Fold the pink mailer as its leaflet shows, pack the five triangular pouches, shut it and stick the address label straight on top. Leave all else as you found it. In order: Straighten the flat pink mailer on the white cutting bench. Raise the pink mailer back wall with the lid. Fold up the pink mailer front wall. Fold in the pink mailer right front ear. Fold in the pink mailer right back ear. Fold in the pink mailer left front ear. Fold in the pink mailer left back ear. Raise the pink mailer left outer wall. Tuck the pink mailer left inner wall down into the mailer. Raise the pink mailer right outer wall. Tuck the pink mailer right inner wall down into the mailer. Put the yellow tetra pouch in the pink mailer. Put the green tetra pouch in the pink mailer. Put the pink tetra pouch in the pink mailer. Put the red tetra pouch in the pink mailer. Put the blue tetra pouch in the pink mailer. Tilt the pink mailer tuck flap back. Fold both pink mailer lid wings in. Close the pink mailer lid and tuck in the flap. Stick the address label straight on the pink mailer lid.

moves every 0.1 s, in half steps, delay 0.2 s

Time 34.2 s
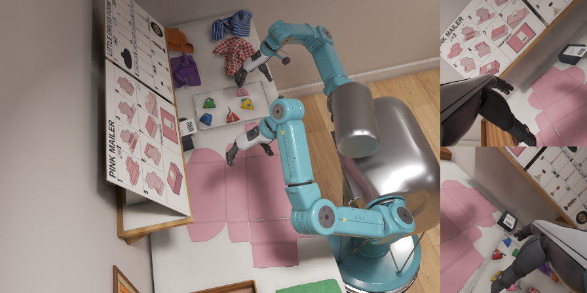C554 R501794539500600501401500488096t515488623i521606624m504606625e566790582 L496762432500600500599500512096t515512623i521394624m504394625e534754375

hold
R502492499 L503492501
R503478501e514470501 L505476501e509480504
R505462501e526444501 L505462501e512468504
R503458501e533430501 L503458501e510464506
R499468498e531434500 L497470499e507472503
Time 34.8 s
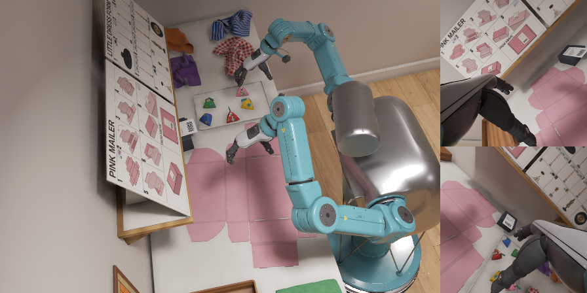C554 R502791539500600501401500487096t515488623i521606624m504606625e568787582 L496759432500600500599500512096t515512623i521394624m504394625e535752376

R495486499e521456499 L492488498e501488502
R495498499e511480498 L492500498
hold
hold
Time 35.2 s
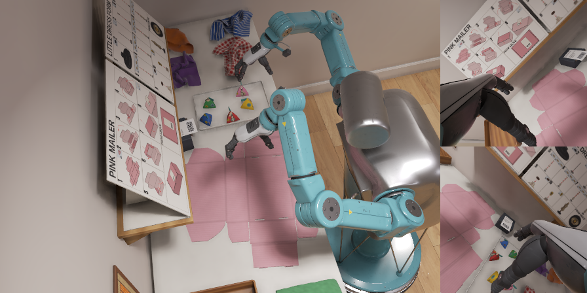C554 R502786539501600501401501487096t515488623i521606624m504606625e574773582 L496754432500600500599500512096t515512623i521394624m504394625e537746377

R501498502
hold
B498499500
B491495501
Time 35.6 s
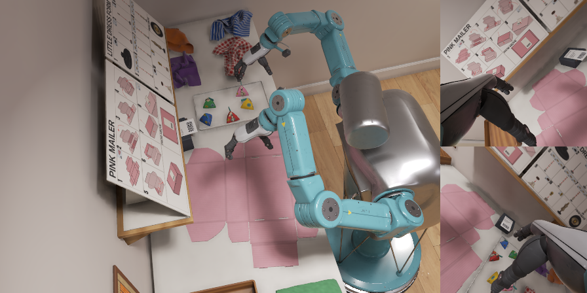C554 R502786539500600501401500487096t515488623i521606624m504606625e574773582 L496754432500600500599500512096t515512623i521394624m504394625e536746377

B478488504
B465481506
B456476507
B452474507
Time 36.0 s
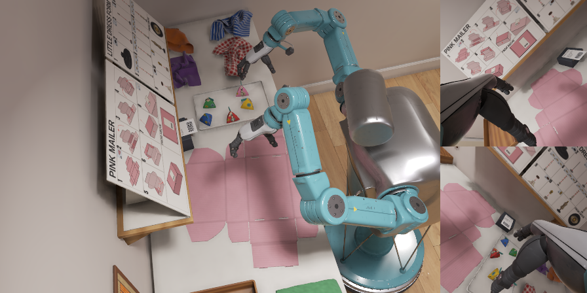C554 R506786542501600501401501487096t515488623i521606624m504606625e577773585 L501754435500600500599500513096t515512623i521394624m504394625e541746379

B453474507
B457476507
B465480506
B476487504
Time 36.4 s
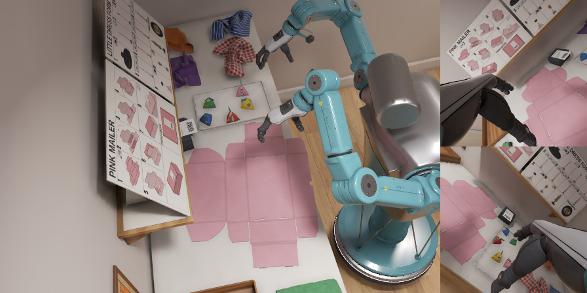C554 R524786554500600501401500485096t515488623i521606624m504606625e593773598 L522754447500600500599500515096t515512623i521394624m504394625e562746392

R496500498 B489495502
hold
hold
hold
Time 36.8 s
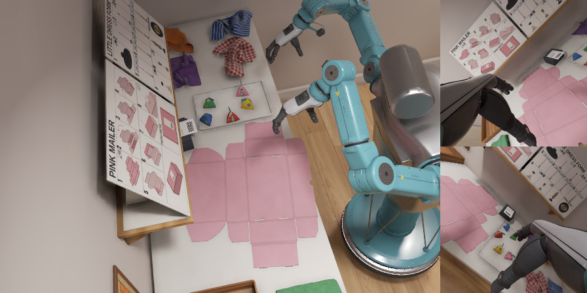C554 R532786559500600500401500483096t515488623i521606624m504606625e602773605 L530754452500600500599500516096t515512623i521394624m504394625e573746398

hold
hold
hold
hold
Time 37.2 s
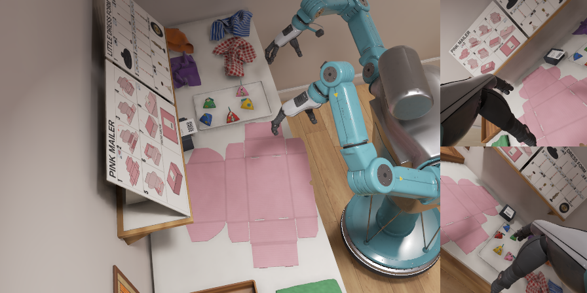C554 R531786558500600501401500483096t515488623i521606624m504606625e602773605 L530754451500600500599500516096t515512623i521394624m504394625e573746398

L497502499
L488510491502502499500
L473522481505504497500
L458538472507508496500e480542475
L444554461509510495500e475562466
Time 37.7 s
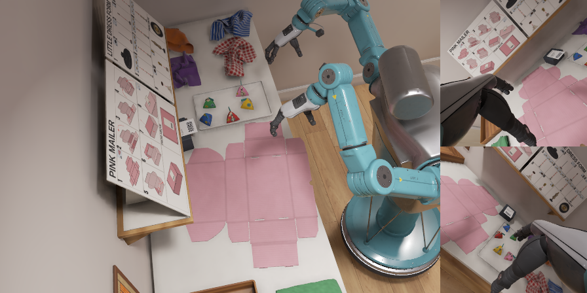C554 R531786558500600501401500483096t515488623i521606624m504606625e602773605 L528755450501600501599499515096t515512623i521394624m504394625e572747397

L437570449509510495500e474576457
L430586437510508497500e478590452
L428602426508508498500e485598448
L430618418505508497500e494606448
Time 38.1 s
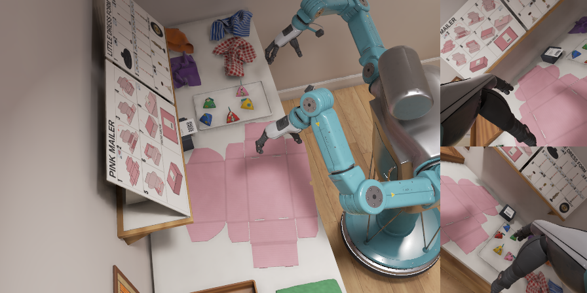C554 R531786558500600501401500483096t515488623i521606624m504606625e602773605 L516768442505600507600495508096t515512623i521394624m504394625e568759391

L439630413503506498500e504610449
L450638409501504497500e516610449
L464640405496504498500e525604452
L477636407493502500500e533596457
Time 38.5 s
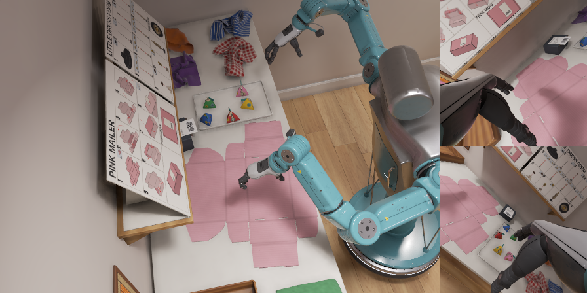C554 R531786558500600501401500483096t515488623i521606624m504606625e602773605 L502793424508599510600492503096t515512623i521394624m504394625e566781380

L488626414490502499500e537584464
L499610424490502499500e535570470
L503592435492502498500e532554476
L507570449492502498500e527540484
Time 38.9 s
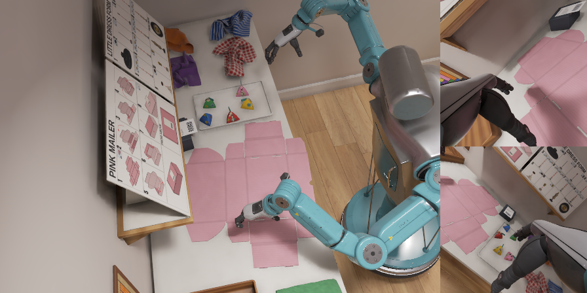C554 R531786558500600501401500483096t515488623i521606624m504606625e602773605 L497821405509599505600491501096t515512623i521394624m504394625e572802371

L507544468
L503522486497500499500
hold
hold
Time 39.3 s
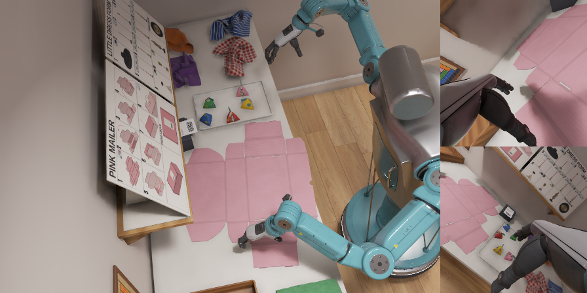C554 R531786558500600501401500483096t515488623i521606624m504606625e602773605 L498834395510599501599490501096t515512623i521394624m504394625e578811367

hold
L500500500
R497504502
R490514506496504498500
R479528512492510498500
R469544514490512494500e479544503
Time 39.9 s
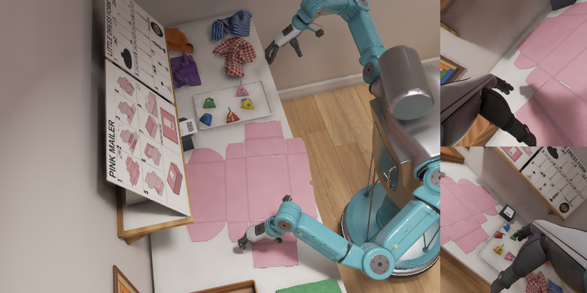C554 R531786559500600501401500484096t515488623i521606624m504606625e602773605 L498835395510599500599490501096t515512623i521394624m504394625e578811366

R460560510489514493500e472548500
R452572501488516491500e462560495 Le498502501
R443584487488514491500e445570486
R439592471492512491500e435572476
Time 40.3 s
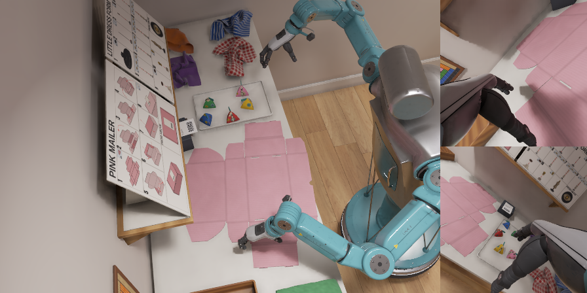C554 R525795561504600493400503492096t515488623i521606624m504606625e597782605 L498835395510599500599490501096t515512623i521394624m504394625e578811366

R439596453497510490500e429570468
R440590435501506490500e423560457
R446582421505502492500e420548448
R451570410508500498500e425538445
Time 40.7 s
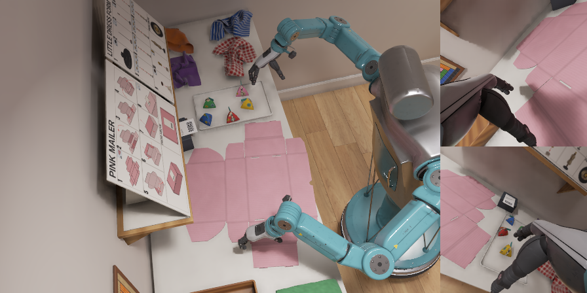C554 R513814555510598486401510501096t515488623i521606624m504606625e584797601 L498835395510599500599490501096t515512623i521394624m504394625e578811366

R460556410510498501500e431528443
R468544415514496503500e439516445
R474532425513494506500e450508451
R481522441510496506500e462504460
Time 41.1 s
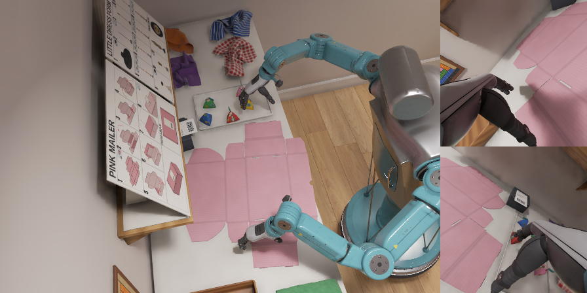C554 R502829538514599491401514502096t515488623i521606624m504606625e567806590 L498835395510599500599490501096t515512623i521394624m504394625e578811366

R488514461508496505500e476502472
R494506478
R498502492
hold
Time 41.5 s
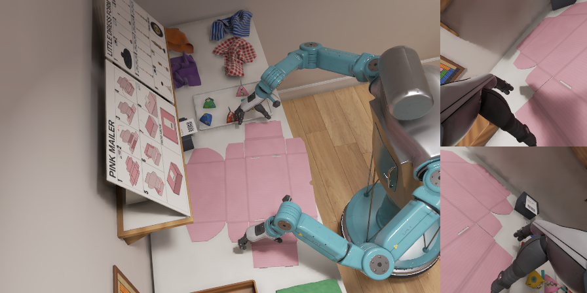C554 R498834525511599500401511499096t515488623i521606624m504606625e559807581 L498835395510599500599490501096t515512623i521394624m504394625e578811366

hold
hold
R502534499 L504534500
R502566496501500502500 L506566499
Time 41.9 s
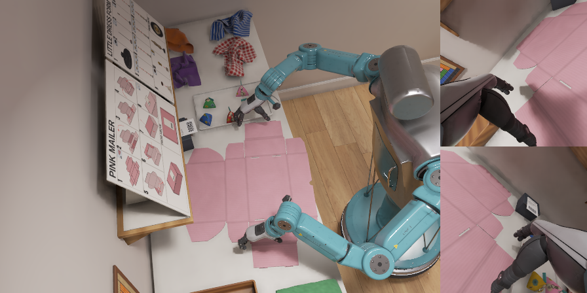C554 R497835524511599500401511499096t515488623i521606624m504606625e558807580 L498835395510599500599490501096t515512623i521394624m504394625e578811366

R502572496 L503574498499500498500
R500558500500500500500 L502558499
R501544502 L500544500
R500530500 L502530499
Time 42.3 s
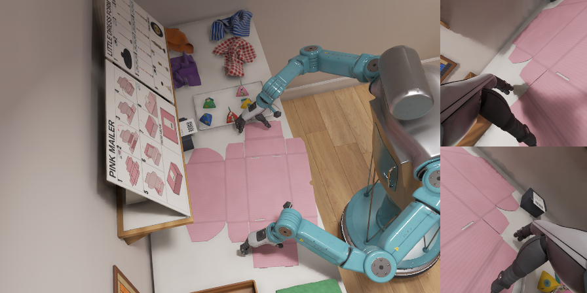C554 R498847524510599500401510499096t515488623i521606624m504606625e560812581 L499847395511599500599489501096t515512623i521394624m504394625e581816366

R504518500 L507518500
R513510499 L514510501
R535506496500494500500 L532508499500496500500
R553504492500490500500 L552506497499494498500
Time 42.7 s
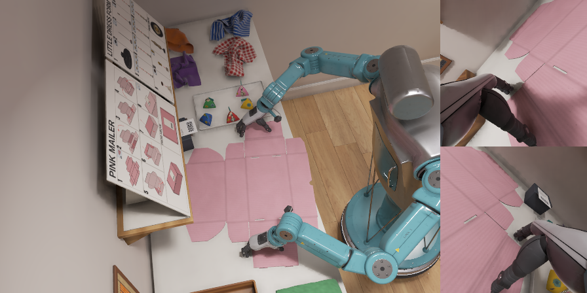C554 R498852524510599500401510499096t515488623i521606624m504607625e562814581 L500852395510599500599490501096t515512623i521394624m504392625e583819366

R562504491500486500500 L563506497499494498500m500504501
R564504490501486497500m500497501e520490525 L563506497501494497500
R563504488500486496500 L563506497502492496500m500504501e540500469
R558504488500486496500 L563506497501492495500m500505501
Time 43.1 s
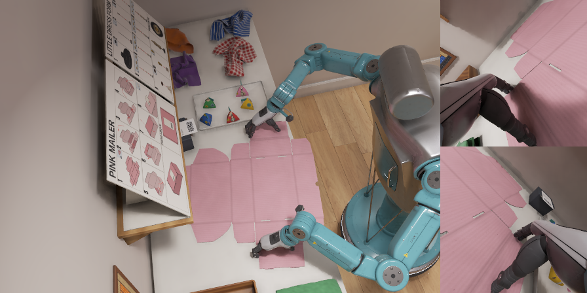C554 R509853522509600501401509492096t515488623i521606624m504608625e566814585 L510852394509600500600491505096t515512623i521393624m504391625e590822361

R540504493m501496501 L564506499500494496500
R517504497 L564506499500494496500
L564506499501494495500i500501501m501505502
Ri500499500m501496501 L564506499501492495500
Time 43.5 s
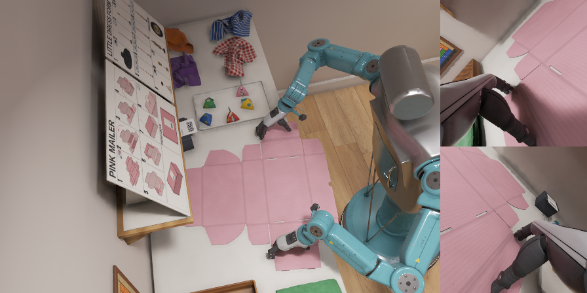C554 R518853521509600502402509485096t515488623i521606624m503608625e570812589 L523852394508600500599492510096t515512623i521394624m504393625e599822355

Rm501496501 L563506497500492496500
L561508496500494496500m499505501
Rm501496501 L540508497501496495500
hold
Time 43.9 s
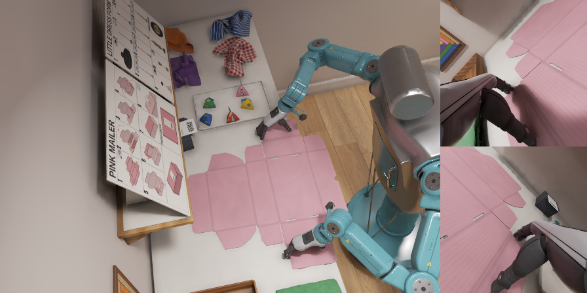C554 R518852520509600502402509484096t515488623i521605624m504607625e570812589 L536852394508600501599492515096t515512623i521396625m505393626e608821350

hold
Ri500501500 Li500498499
Rm500497501 Lm499505500
R502484499m499497501 L504492507500504496500t500496501i500504500m499507500
R502444499 L506464522499512498500i500504500m499505500
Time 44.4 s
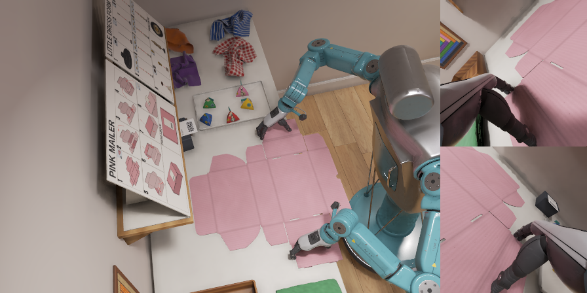C554 R518852520509600502402509484096t515488623i521606624m505606625e570812589 L539852393508600501598492515096t515512623i521396625m505393625e611820348

R494426501494504494500m499500500 L509452546498526501500t500495501i500502500m500504500
R482444501486510488500m500502499 L511470573498544504500t500494501i500497499m500501500
R472468500478516478500 L512492591497556507500t500485502i500501500m500504500
R466480502472520473500m500502499 L513500595497558507500t500499500i500496498m500501500
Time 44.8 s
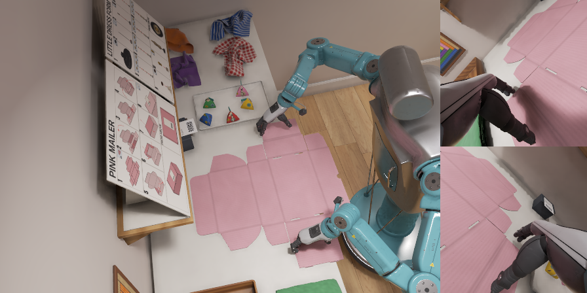C554 R518843520511599500402511485096t515488623i521606624m504604626e568809589 L540846398508600500599492506091t515508624i521404627m504399625e608819349

R466484502469520472500m500501500 L514500597497558507500t500495501i500497499m500503500
R467488503470522474500 L514500597497558507500t500507499i500493498m500499500
R466490502470522474500 L513500595500556507500e458510532
R466490502470522474500 L514498594500556507500
